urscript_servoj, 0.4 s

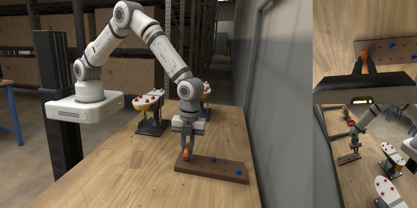R joints 23 49 86 0 44 66, 624 -241 64, 0 0 -100, 100 2 0, 15. Torso joints 524. Camera 717 -894 442, -29 91 -30, 95 31 0
servoj([0.4047, 0.8619, 1.5089, -0.0003, 0.7707, 1.1474])
rq_move(220)
set_torso([0.524])

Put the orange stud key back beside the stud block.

servoj([0.4046, 0.8633, 1.5092, 0.0000, 0.7687, 1.1524])
rq_move(162)
